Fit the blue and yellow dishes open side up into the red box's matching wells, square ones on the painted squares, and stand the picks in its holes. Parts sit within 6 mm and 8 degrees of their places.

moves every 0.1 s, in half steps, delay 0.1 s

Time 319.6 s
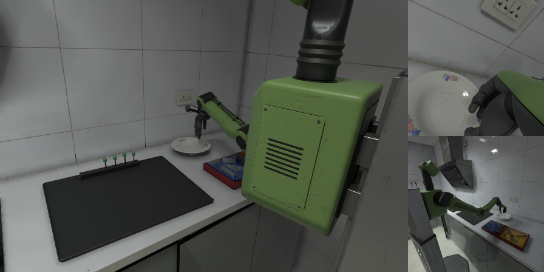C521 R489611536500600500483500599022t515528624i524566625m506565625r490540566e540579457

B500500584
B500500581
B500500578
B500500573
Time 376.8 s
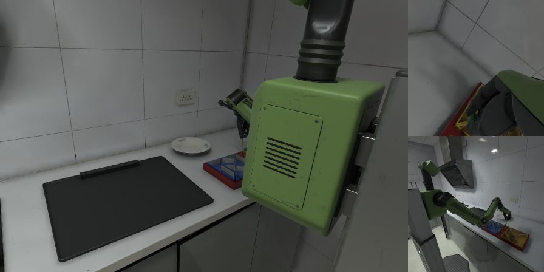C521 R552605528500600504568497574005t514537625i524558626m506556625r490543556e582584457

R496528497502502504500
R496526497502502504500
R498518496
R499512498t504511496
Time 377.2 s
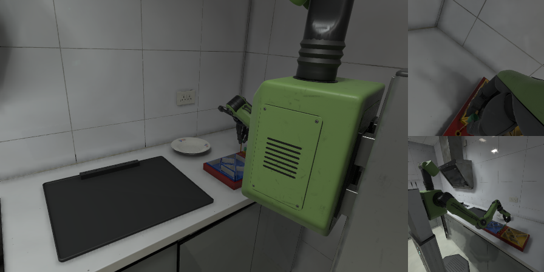C521 R552611528498600506569498573005t514537625i524558626m506556625r490543556e583586454

R500508500
R500508500
R500508500
R500510500
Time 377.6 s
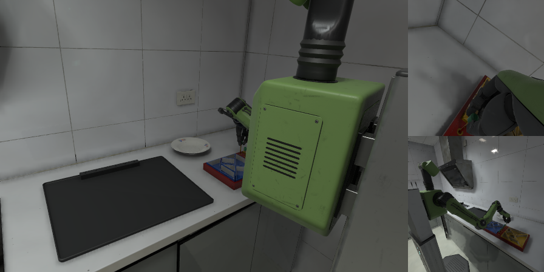C521 R552613528497600506569498573005t515537624i525558626m506556625r490543556e583587453

R500512500
R502512499
R504510498
R506510499
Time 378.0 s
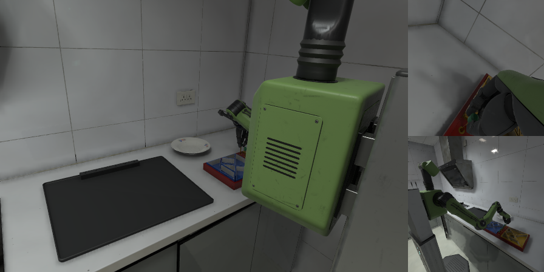C521 R552615528497600506569498573005t515537624i525558626m506556625r490543556e584588453

R506508499
R506508499
R504508500
R502508499500500500500
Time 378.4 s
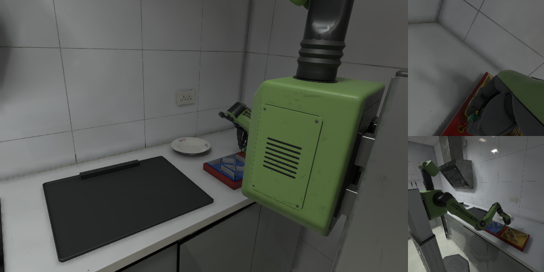C521 R553617528498600506569497572005t515537624i525558626m506556625r490543556e585588452

hold
hold
Rt503510497m500499500
hold
Rt502508498i498493498
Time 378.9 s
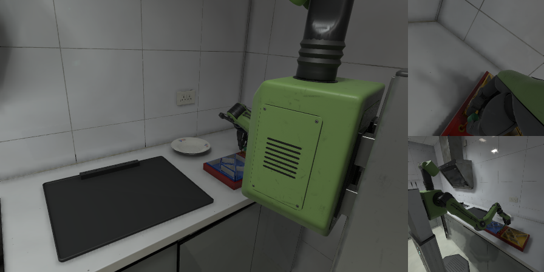C521 R553618528498600506569497572005t515537624i525559626m506556625r490543556e585589452

Rt501503499i499498499m500500499
Rt500499500i500501500m500501500
Rt500498500i500502500m500502500
Rt500497500i500503500m500504500
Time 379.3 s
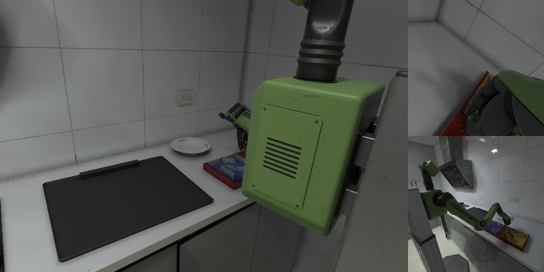C521 R553618528498600506569497572008t515536625i525561626m506557625r490543556e585589452

Rt500496500i500504500m500505500
R500500500t500489500i500510499m500512500r500498504
Ri499508499r500499505
R500500500r500499506
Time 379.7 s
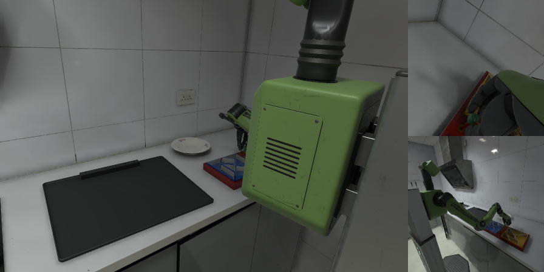C521 R553618528498600506569497572027t515527625i524569625m506568625r490541559e585589452

Rr500499506
hold
Rr500499503
Ri500499500
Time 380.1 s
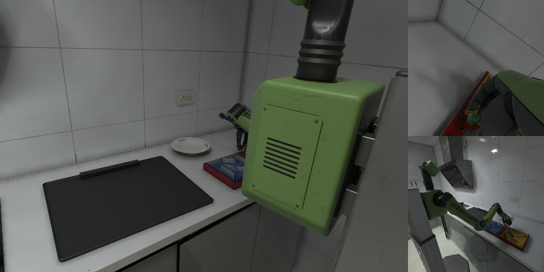C521 R553618528498600506569497572031t515524625i524571625m506570625r490540565e585589452

Rr500500501
R500498500
R500492500
R500484500
R497472499502500499500
R497460499
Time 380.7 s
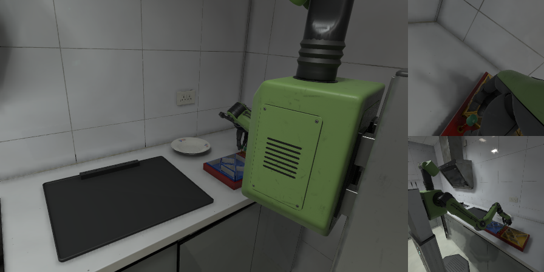C521 R553616528498600506569497572031t515524625i524570625m506570625r490540566e585588452

R499448498501500497500
R500440500
R500432500502500499500
R499430498504500500500
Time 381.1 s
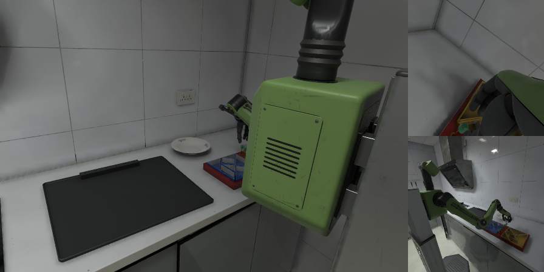C521 R553605528499600507569495572031t515524625i524570625m506570625r490540566e584584456

R500440496509498500500
R502456495512498501500
R502476495509498500500
hold
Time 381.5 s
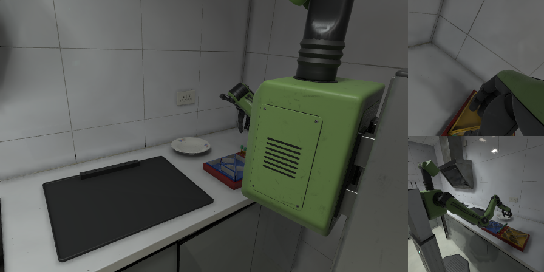C521 R553594527499599513568491573031t515524625i524570625m506570625r490540566e585582457

hold
R498500501
hold
hold
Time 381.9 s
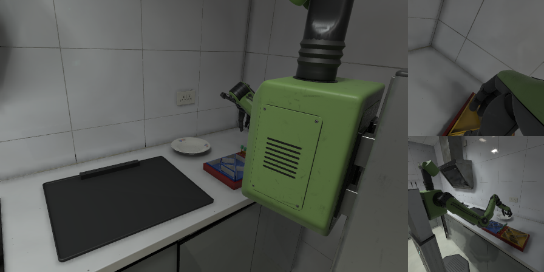C521 R553593527499599514568490573031t515524625i524570625m506570625r490540566e586582457

hold
R500500500
hold
hold
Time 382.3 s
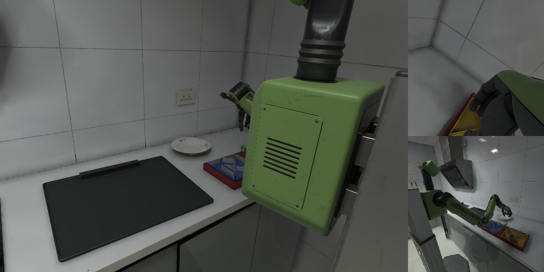C521 R553593527499599514568490573031t515524625i524570625m506570625r490540566e586582457

hold
hold
hold
hold
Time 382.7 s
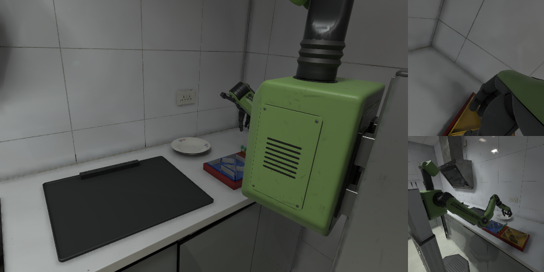C521 R553593527499599514568490573031t515524625i524570625m506570625r490540566e586582457

done
